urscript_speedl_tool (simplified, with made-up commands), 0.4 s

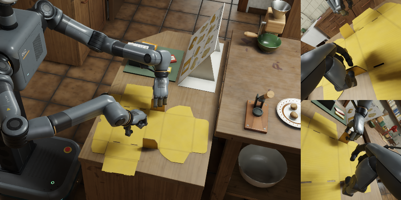R -8 1272 1069, 12 99 1, 63 -9 77, 28, tips 17 15 108, 27 76 109, 6 44 75, -13 40 67. L 86 1331 1269, 1 100 -2, -4 2 100, 4, tips 18 -31 108, 25 -58 109, 6 -44 75, -13 -40 67. Base. Camera 2179, 3 72 70, 100 -4 0

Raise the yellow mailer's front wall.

right: speedl(in_tool([0.124, -0.031, -0.048, -0.17, -0.16, 0.66]), a=5)
right: rq_move(180)
right: set_thumb([0.000, 0.002, -0.003])
right: set_index([0.000, 0.000, 0.000])
right: set_middle([0.000, 0.000, 0.000])
right: set_ring([0.000, 0.000, 0.000])
left: speedl(in_tool([0.000, 0.000, 0.000, 0.00, 0.00, 0.00]), a=5)
left: rq_move(248)
left: set_thumb([0.000, 0.001, -0.001])
left: set_index([-0.001, 0.014, 0.000])
left: set_middle([0.000, 0.000, 0.000])
left: set_ring([0.000, 0.000, 0.000])
set_base([0.000, 0.000, 0.000])
